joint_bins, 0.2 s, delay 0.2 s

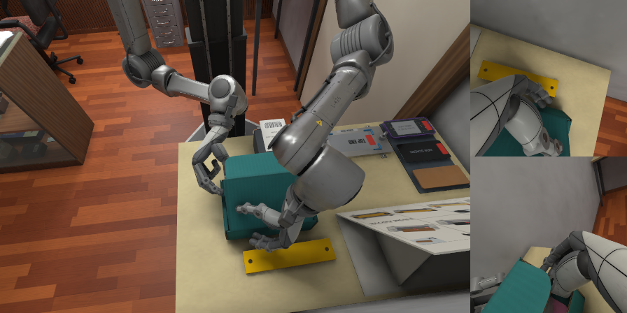R joints 3 7 -46 99 -51 -79 158, 563 -101 911, 84 25 -48, 18 -96 -19, 5, tips 17 40 134, 26 61 135, 6 61 135, -11 45 63. L joints 50 13 -47 70 59 -77 94, 662 -64 900, -42 -70 -58, -57 -30 77, 70, tips 12 -8 134, 25 -94 135, 7 -94 135, -11 -43 71. Torso joints 849. Base. Camera 810 -116 1423, -54 10 -84, 22 98 -2

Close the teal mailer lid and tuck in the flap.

121 138 126 144 127 126 120 52 128 124 128 128 129 128 128 130 129 128 127 133 128 128 128 127 128 128 128 169 128 128 128 128 128 128 128 128 128 128 128 128 128 128 128 128
